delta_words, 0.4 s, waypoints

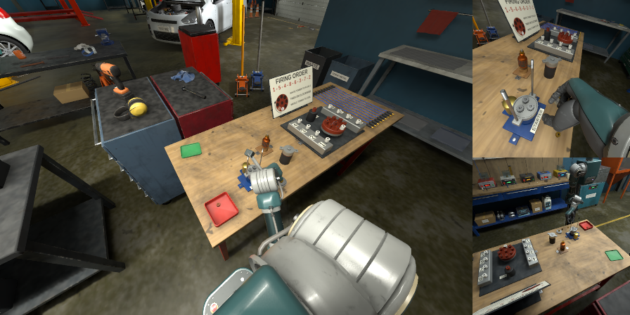R 118 580 388, -24 90 36, 83 0 56, 14, tips 15 26 125, 15 67 126, 6 43 74, -10 40 66, -22 39 60. Base. Head -38 50. Camera 1553, 0 77 64, 100 0 0

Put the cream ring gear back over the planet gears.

R right 61 down 18 away 9 tipaway 6 ccw 25 tipleft 6 open 34t500475500i500525500m500500500r500500501l500500500 B500500500 E501500
